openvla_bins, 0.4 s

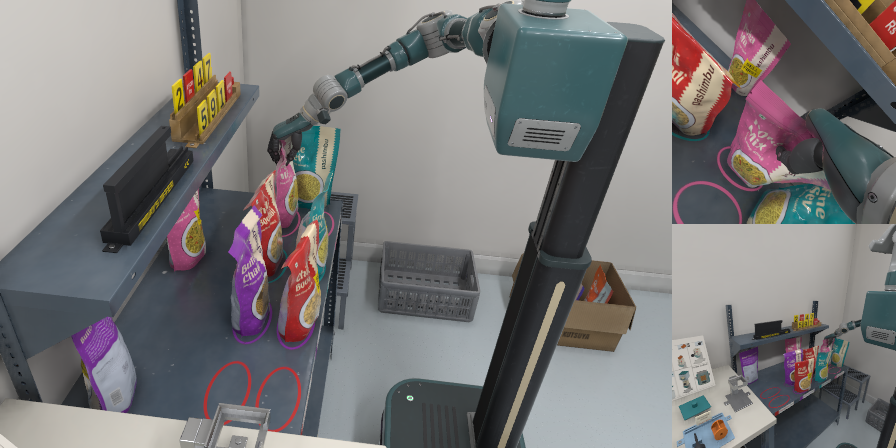R -137 -170 1438, -10 83 54, -99 -4 -12, 1, tips 17 47 121, 22 64 128, 4 63 126, -13 65 122, -27 83 109. Base. Camera 850, 5 -83 -55

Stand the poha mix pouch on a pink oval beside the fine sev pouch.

121 140 137 128 128 128 0 128 128 128 128 128 128 128 128 128 128 128 128 128 128 128 128 128 128
